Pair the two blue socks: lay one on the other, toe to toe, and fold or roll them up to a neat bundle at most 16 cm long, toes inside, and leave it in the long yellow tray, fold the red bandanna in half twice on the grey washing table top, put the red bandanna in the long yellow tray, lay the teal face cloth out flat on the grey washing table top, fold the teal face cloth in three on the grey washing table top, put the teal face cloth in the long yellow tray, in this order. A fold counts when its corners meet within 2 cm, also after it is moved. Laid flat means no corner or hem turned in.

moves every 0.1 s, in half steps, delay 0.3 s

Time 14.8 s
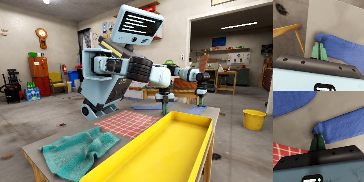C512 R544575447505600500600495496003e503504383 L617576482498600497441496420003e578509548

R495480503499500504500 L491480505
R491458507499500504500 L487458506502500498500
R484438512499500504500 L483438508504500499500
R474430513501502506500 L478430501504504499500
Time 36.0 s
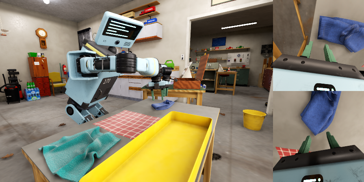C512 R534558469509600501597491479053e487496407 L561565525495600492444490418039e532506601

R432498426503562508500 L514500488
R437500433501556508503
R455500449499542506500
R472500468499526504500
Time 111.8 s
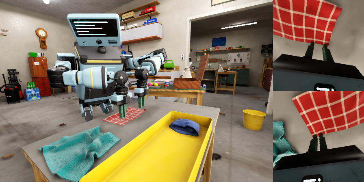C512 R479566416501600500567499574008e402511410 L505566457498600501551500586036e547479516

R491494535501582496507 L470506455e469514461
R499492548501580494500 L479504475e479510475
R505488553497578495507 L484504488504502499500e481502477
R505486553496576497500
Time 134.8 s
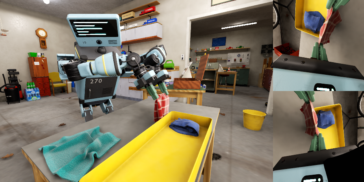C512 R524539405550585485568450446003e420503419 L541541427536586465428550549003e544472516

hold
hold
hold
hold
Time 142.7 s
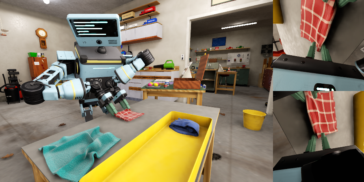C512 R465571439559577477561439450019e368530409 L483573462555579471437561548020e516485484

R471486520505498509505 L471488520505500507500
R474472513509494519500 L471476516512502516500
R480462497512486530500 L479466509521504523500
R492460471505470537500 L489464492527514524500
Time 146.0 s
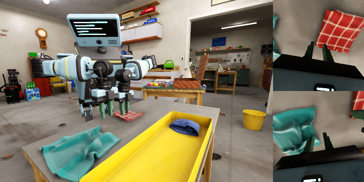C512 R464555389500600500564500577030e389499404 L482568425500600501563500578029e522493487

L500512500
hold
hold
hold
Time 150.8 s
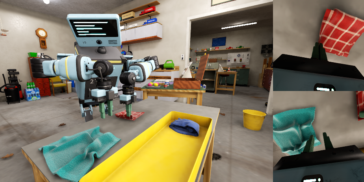C512 R464555389500600500563500577030e389499404 L487570428500600500542500591002e527494491

L476462541500446500500
L476468545500444500500
R502500502e500502500 L475474547496442497500e506464513
R509498509e506496501 L473484549493438495500e501462508
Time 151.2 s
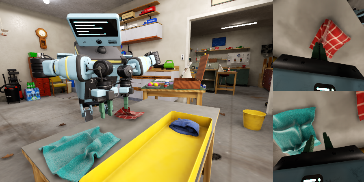C512 R464555389500600500563500577030e389499404 L483560436500600500510500600002e529486493

R517498523500496500500 L473492549491436493500e495466505
R531496539502492498500 L475496551491436493500
R541496554502490498503 L477498547491440493500
R548496563502490498500 L483500536493454495500
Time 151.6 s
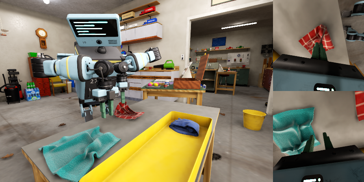C512 R466555390500600500563500578030e389499405 L477555446504600496465505594002e531479496

R549500565502490498500 L489500523494470497500
R546506563502492498500 L496500512
R542514558502492498500e534504515 L499500504500496500500
R539520554502492498500e536506515
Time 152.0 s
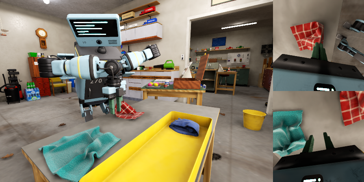C512 R474554402501600502557498582033e396499406 L472555455511599492433513573002e529474496

R537524550502494498500e536508515
R536526547500496498500e534514517
R534520545500494498500
R524516534
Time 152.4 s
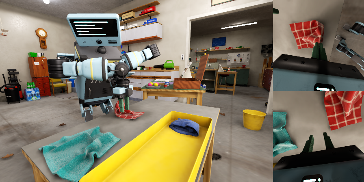C512 R484558415502600503552496585033e404500410 L472555456511599492431513571002e528473496

R513512520
R507504509
R503502505
hold
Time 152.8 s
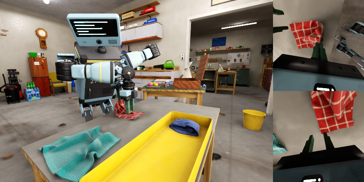C512 R490562423503600504550495587033e411503413 L472555456511599492431513571002e528474496

hold
hold
R497524506500492500495
R496548512500486500500
R496554512500486502500
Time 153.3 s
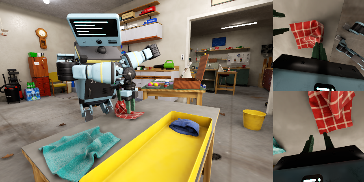C512 R490563424503600504550495587033e412503414 L472555456511599492431513571002e528474496

R497544510500488502500
R497530504500492500500
R498516500
R498506500
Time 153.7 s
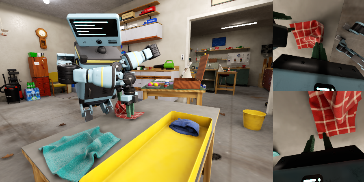C512 R490570426502600504543495590028e413508415 L472555456511599492431513571002e528474496

R500502500
hold
hold
hold
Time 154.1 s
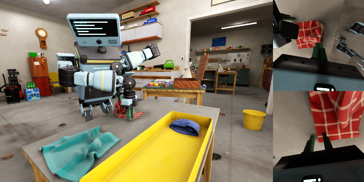C512 R489575427502600504540495592028e412510415 L472555456511599492431513571002e528474496

hold
R500502500
R500504500
R500506500
R500508500
hold
R500506500500500500492
R502506502
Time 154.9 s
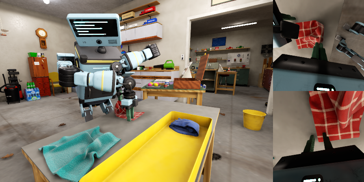C512 R489575427502600504540496592028e413510415 L472555456511599492431514571002e528473496

R501506504500500500493
R501506504
R501506506500500502492
R503506508
R503506508
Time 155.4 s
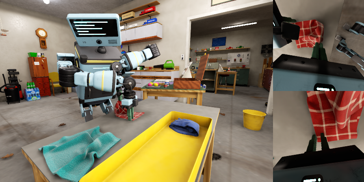C512 R490575427502600504540495592016e413511415 L472555456511599492431513571002e528474496

R503506508
R503506508
R501506508
R501506506
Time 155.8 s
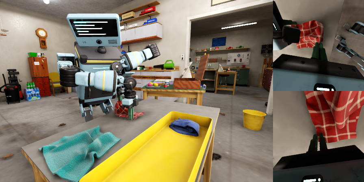C512 R490575428502600504540496592008e414510416 L472555456511599492431513571002e528474496

hold
hold
hold
hold
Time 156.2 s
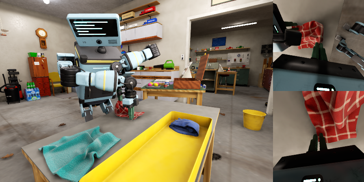C512 R491575429502600504540496592008e414511416 L472555456511599492431513571002e528474496

hold
hold
R500506502500500500497
R500506502500500500504
R500506502500500500504
R500508502500500500504
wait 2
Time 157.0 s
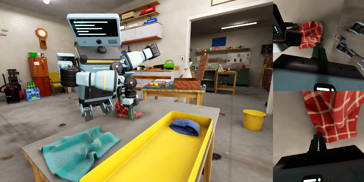C512 R491575430502600503540496592006e414511416 L472555456511599492431513571002e528474496

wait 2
R498506500502500500508
R498504500502500500510
R498500498500500502509
R499492496500500502513
R500484498500500500500
R500478498500500500512
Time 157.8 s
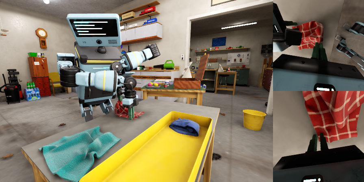C512 R491575429502600504540495592016e414511416 L472555456511599492431513571002e528474496

R500480498
R500486500
R500492500
R500496500
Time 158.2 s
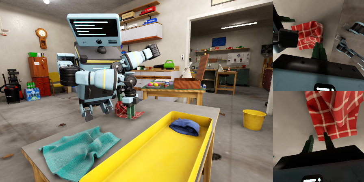C512 R490572429502600504540496592036e414509416 L472555456511599492431513571002e528473496

hold
hold
R504508503500498500497
R505518505500496500497
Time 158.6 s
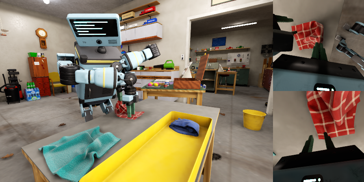C512 R490570429502600504540496592036e414508415 L472555456511599492431513571002e528473496

R505520507500496500500
R503516505500496500500
R502514502
R500512500
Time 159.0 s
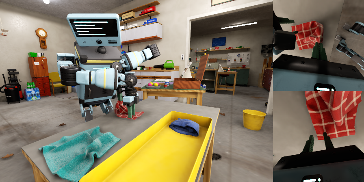C512 R491572429501600504538496592033e414509416 L472555456511599492431513571002e528473496

hold
R500502498
hold
hold
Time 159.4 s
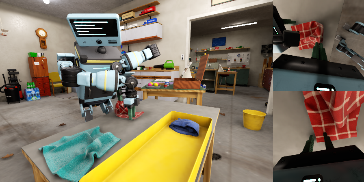C512 R492575430501600504537496593033e415511417 L472555456511599492431513571002e528474496

hold
hold
R500502500
R500506500
R500508502
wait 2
R500506502502498500492
hold
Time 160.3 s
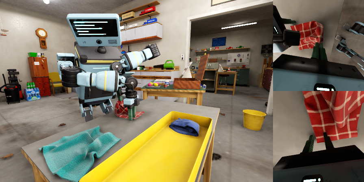C512 R492575430502600504537496593033e415511417 L472555456511599492431514571002e528473496

R501506506502500500485
R503506508
R503506508500500500492
R503506510
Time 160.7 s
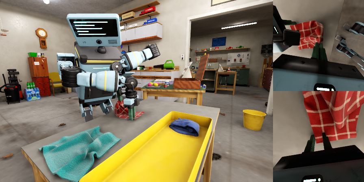C512 R492575430502600504536495593019e415511417 L472555456511599492431513571002e528474496

R503508510500500502495
R505506511500500502495
R505506511
R503506508
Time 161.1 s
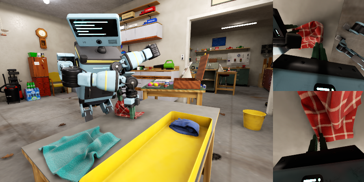C512 R492575432502600504537495593005e416511417 L472555456511599492431513571002e528474496

R501506508
hold
hold
hold
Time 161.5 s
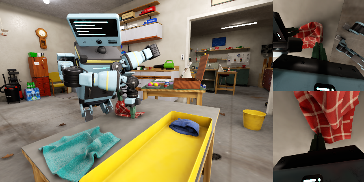C512 R493575433502600504537496593003e417511418 L472555456511599492431513571002e528474496

R498498502502502500497 L502498500500498500504
R498490500500504502500 L504494501
R499474496498508502500 L506488501500496500500
R499458494496512501504 L508484503
R496450485495520503500 L511478506500498500500
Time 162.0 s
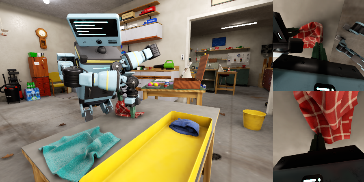C512 R493575433502600504538496592002e417512418 L472555456511599492430513570002e528473496

R497446481497528504500 L517474506
R497442477498538502500 L525472510502500502500
R497440475500544502500 L529468512e524480534
R498438473500546500500 L531464512502502502500
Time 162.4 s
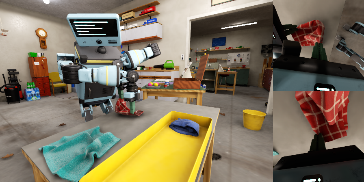C512 R492566431500600501549499587003e417507417 L474551456511599492429514569002e530472498

R496440471500548500500e493464493 L531464510
R494444471500550500500e491464493 L533468509502502502500
R496448469498550500500 L539470508
R496454469498554498500 L546474506502500500500
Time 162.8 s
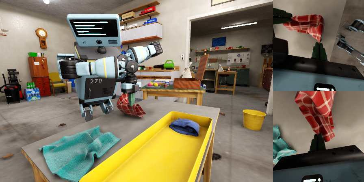C512 R492552426500600501574499567003e416501416 L481543459510599493429512570002e535468505

R496460469499558494500 L550478503502498500500
R495464467497558494500 L552482501e523496538
R495466467497558494500 L555482500500496500500e521492539
R494468469497558494500 L557482498498494500500
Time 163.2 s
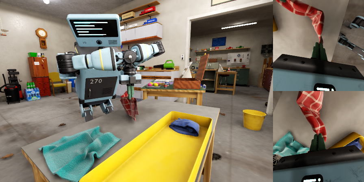C512 R491541419502600500595498532003e414495414 L490537461509599494430510570002e540467513

R494474473499556492500 L557486494498494498500
R493482479499554492500 L560492486497492495500
R492490483499550490500e477490491 L563496481495488495500
R494494487499546490500e477492491 L561498480495486495500
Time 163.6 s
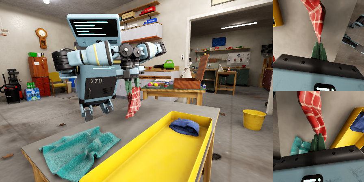C512 R490535413506600497600494495003e410491413 L500534461508599494428510568002e545466521

R493496489499542490500 L557498480495486495500
R493502491499532494500 L542502486496490497500
R497498495501520496500 L526500489496494497500
R498500500500510498500 L513500494
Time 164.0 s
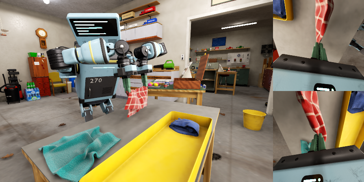C512 R488532409512599493588486455003e406489411 L515533457513599492422515561002e548467526

L506498497
hold
R500500498
hold
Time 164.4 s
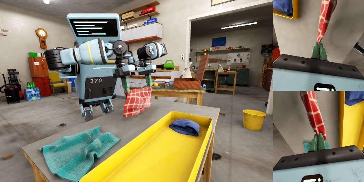C512 R487532408514599491581483443003e404490410 L520533455514598490420517557002e549468527

hold
hold
R500500500500502500500
hold
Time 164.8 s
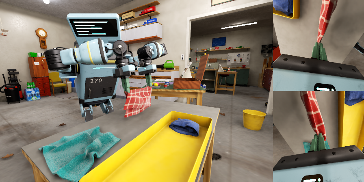C512 R487532408514599491581483443003e404490410 L521532455514598490420517557002e549468527

hold
hold
hold
hold
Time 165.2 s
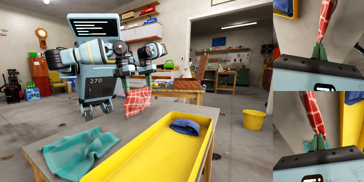C512 R487532408514599491580483443003e404490410 L521532455514598490420517557002e549468527

hold
hold
hold
hold
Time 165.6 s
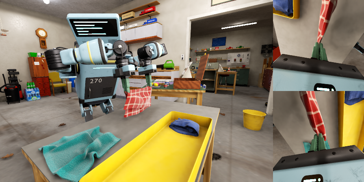C512 R487532408514599491580483443003e404490410 L521532455514598490420517557002e549468527

hold
hold
hold
R498500500500500500490 L500500502500498500490
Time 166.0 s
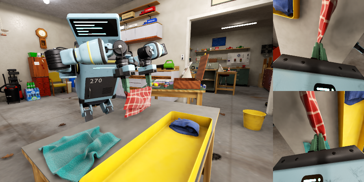C512 R487532408514599491580483443003e404490410 L520532455514598490420517557002e549468527

R498500498 L502500502
R497500495 L503500505500500500500
R497500495 L503500505
R497500495 L503500505
R500500500 L500500500
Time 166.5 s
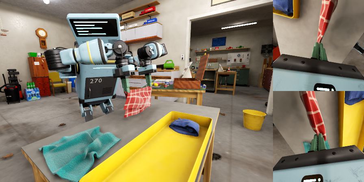C512 R487532408514599491580483443003e404490409 L521532455514598490419517557002e549468527

hold
L500502500
hold
hold
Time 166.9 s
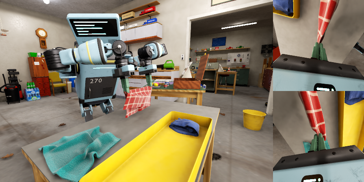C512 R487532407514599491580483443002e403490409 L521532455514598490420517557002e549468528

hold
hold
hold
hold
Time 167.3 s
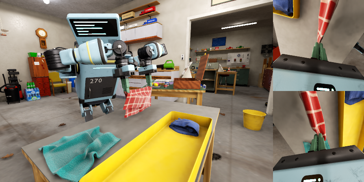C512 R487532407514599491580483443002e403490409 L521532455514599490420517557002e549468528

hold
hold
hold
hold
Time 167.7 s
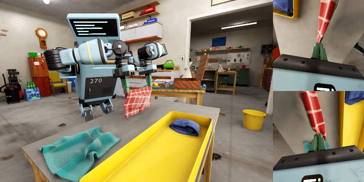C512 R487532407514599491580483443002e403490409 L521532455514599490420517557002e549468528

hold
hold
hold
R493500505505500507500 L493500507502500502500
R482500512510500516500 L482500514
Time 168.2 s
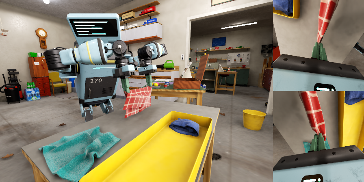C512 R487532407514599491580483443002e403490409 L521532455514599490420517557002e549468528

R469498522518500527500 L470502524505500505500
R457498530525500536500 L459502531507500509500
R451498535530500543500e530478516 L453502536509500511500
R446496537532500547500e529462520 L450502539509500509500
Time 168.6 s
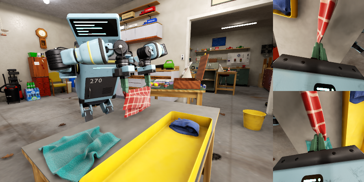C512 R484532409506600496581493442002e405490410 L518533457513599491419516557002e549468528

R448492537530500545500e529464520 L450500539509500509500
R453492534529500540500e528478518 L455500536507500509500
R464496523522500531500e522494513 L466502528505500507500
R478494513513500520500e513492510 L479500517503500505500
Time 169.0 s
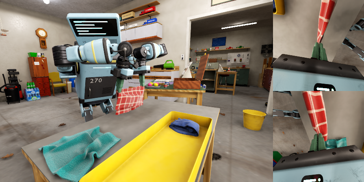C512 R474531417475595518578531445002e410486413 L508533465506600496419507558002e549468529

R487498506507500511500e509492505 L489502509504500503500
R494500501503500506500e505494505 L495502503
R498502500
hold
